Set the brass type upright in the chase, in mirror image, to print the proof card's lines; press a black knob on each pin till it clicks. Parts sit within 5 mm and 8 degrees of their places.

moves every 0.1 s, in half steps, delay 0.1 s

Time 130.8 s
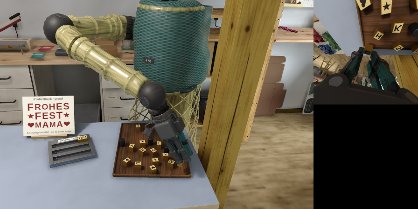C528 R524629412548587485529500596021e407549494

R386478540500478500500e403520551
R379484543502474501500e403522558
R378490545502472501500e408524560
R378492545502474501500e413520564
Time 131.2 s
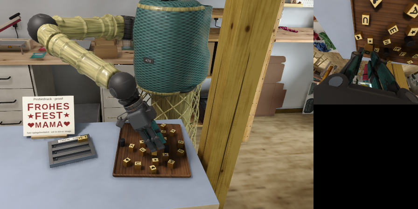C528 R499625421549587494511501599021e386553507

R376496544502474501500e419524565
R376498544502474501500e425522566
R376500544500474500500e432516566
R378502545500474500500e435518568
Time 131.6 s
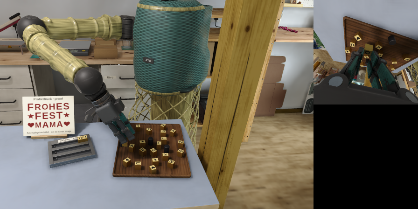C528 R472624431550587503493501600021e369557521

R377504546502474501500e444518563
R376506544502474501500e448516564
R376508544502472501500e452512564
R380510544502474501500e459510558
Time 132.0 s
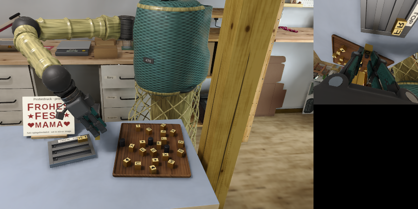C528 R446625440548587513474501596021e358561536

R396514537502478501500e468510547
R420520528502482501500e478510534
R453522517501488503500e487510519
R482520507
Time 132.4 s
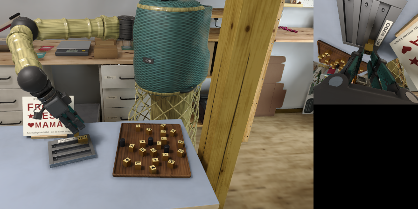C528 R428629447546586519461500592021e352563544

R497514501
R500512500500500500500
hold
hold
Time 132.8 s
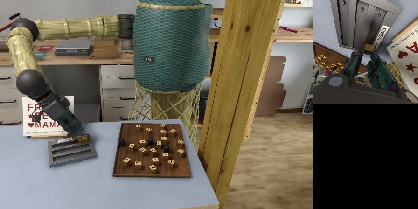C528 R427631447546587520461500592021e352564544

hold
hold
hold
R502506501
R504514500e501514498
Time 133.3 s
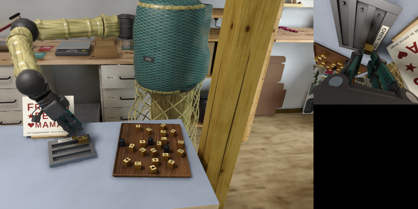C528 R427631447546587520461500592021e352564544

R504520500
R502522501
R502520501
R504518502
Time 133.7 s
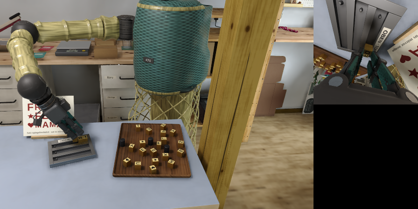C528 R428636447546587520461500592021e352567543

R504514502
R502510501
R502506501
hold
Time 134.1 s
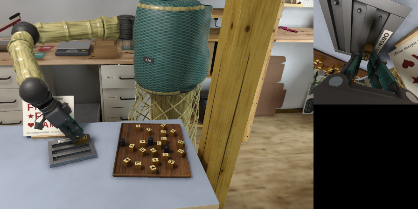C528 R428639447546587520461500592021e352568543

R503502499
hold
hold
R502502501500500500510
R502502501500500500505
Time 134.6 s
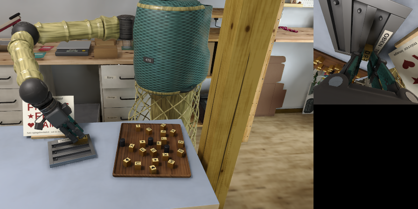C528 R428639447546587520461500592022e353568543

hold
hold
hold
R500486500
R505472498499498502500e499490502
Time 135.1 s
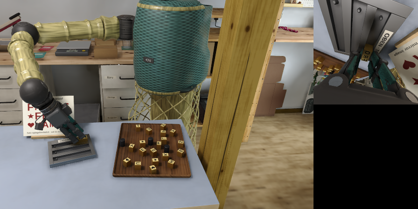C528 R429639447546587520461500592026e352568543

R526462492496494509500e513474481
R551462483492488518508e526460461
R582468473487480525500e546450435
R606474463483476530500e566442415
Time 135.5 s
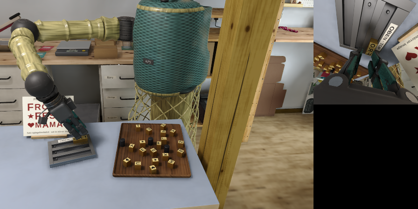C528 R436631445537591518455500589032e358560535

R615484461481476533500e580446408
R616484459479478532500e587442411
R616488459476476531500e594446415
R617490457474476530500e602450418
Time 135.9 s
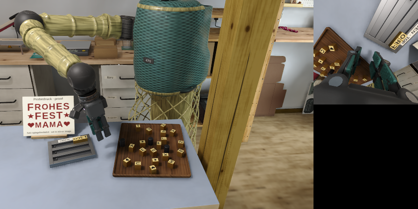C528 R460628436511599509440500580034e377548515

R619494458475476528500e608454423
R619496458474476526500e612458429
R619498458472476525500e615462437
R617500457470476524500e619466443
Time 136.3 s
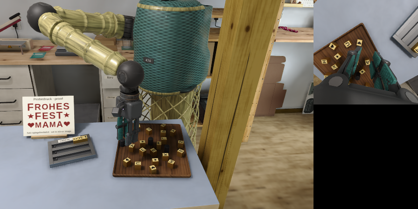C528 R486626426490599490426500567034e402539500

R617502457468476523500e621474448
R614506458469476521500e618480456
R598510466471480516500e602488466
R575514474477484512500e578494477
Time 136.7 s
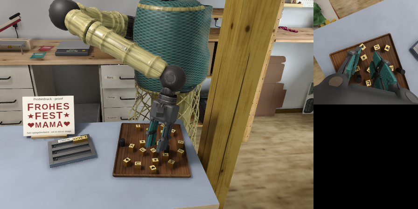C528 R511627417478591466415499553034e427534490

R540518485486490507500e543504486
R514518493
R499514497
R498508499498500499500
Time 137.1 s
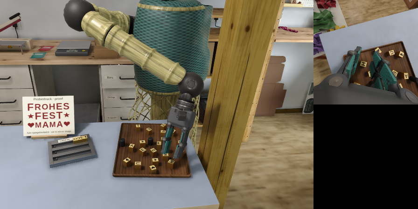C528 R519631414476587457412499548034e433535488

hold
hold
hold
R498510505
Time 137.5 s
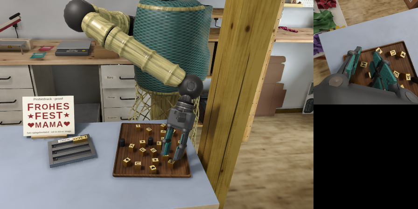C528 R519631414476587456412500548034e433535488

R496520509500502500500
R498526505
R499528502e502520495
R500528500e500520496
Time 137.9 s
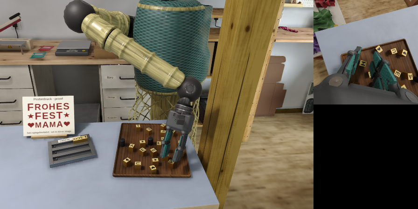C528 R518636415475586456413500549034e434538487

R500520500e502514496
R500510500
hold
hold
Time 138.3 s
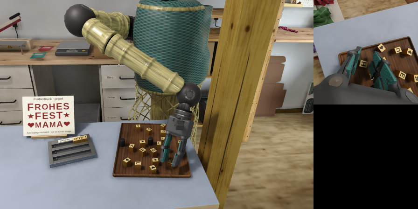C528 R518640415475587456413500549034e434540486

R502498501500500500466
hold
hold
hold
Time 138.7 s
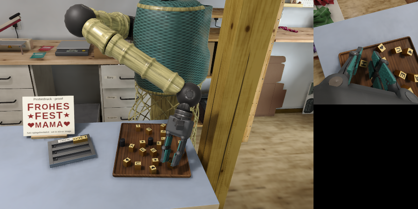C528 R519639415475587456413500549021e434540486

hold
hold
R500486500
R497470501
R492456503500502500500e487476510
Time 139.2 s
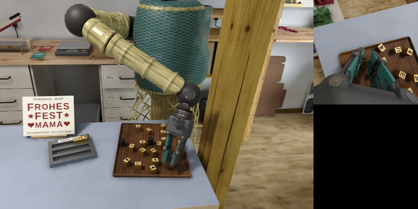C528 R519638415475586456413500549021e434537487

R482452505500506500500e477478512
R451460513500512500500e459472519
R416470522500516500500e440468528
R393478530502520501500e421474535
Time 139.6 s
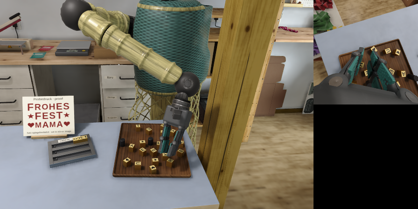C528 R511629417473586457416500554004e425531491

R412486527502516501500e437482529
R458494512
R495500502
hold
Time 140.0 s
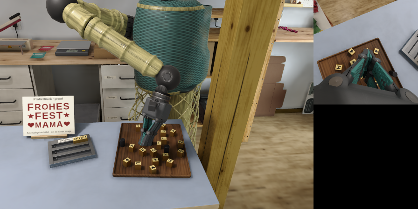C528 R496626422470587460421500561000e416529495

R500500500500500500530
hold
hold
hold
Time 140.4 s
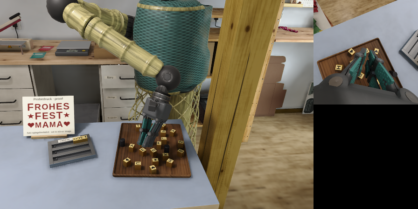C528 R496626422470587460421500561030e416529495

hold
hold
hold
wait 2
R519500495500496500500
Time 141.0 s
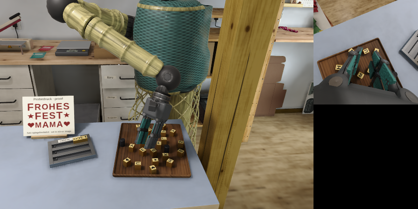C528 R497626422469587460421500561030e416529495

R544504489500492500500e531508485
R577512479500486500500e556522472
R596522475500482500500e571526468
R579526480500484500500e560524474
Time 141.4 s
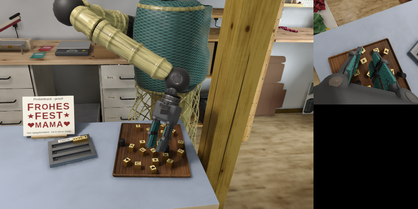C528 R511629417473587458415500553030e427532490

R549524489500490500500e535518485
R519514495498494499500e514512493
R506506501
hold
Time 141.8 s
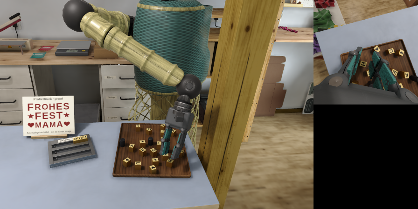C528 R518632416475587456413500549030e432535488

hold
R500500500
hold
R500502500
R499510502
R497520503500502500500
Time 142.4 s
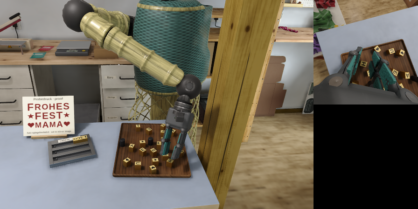C528 R518633416476587456413500549030e432536488

R497526503
R499528502e502520495
R502526501e500518496
R500520500e502514496
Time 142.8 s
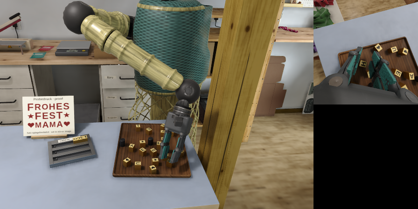C528 R517638416475587457413500550030e433539487

R500510500
hold
hold
R502498501500500500470
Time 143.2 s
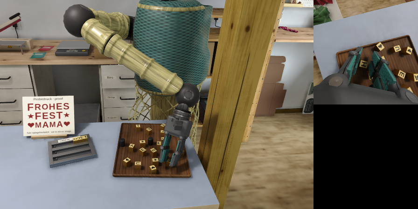C528 R517640416475586456413500550030e433540487

hold
R500500500
hold
hold
hold
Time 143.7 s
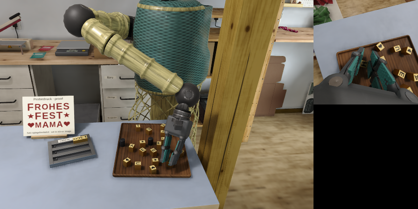C528 R517640416475587456413500550021e433540487

R500482500
R497464501
R488452503500504500500e484474511
R472452509500508500500e472474514
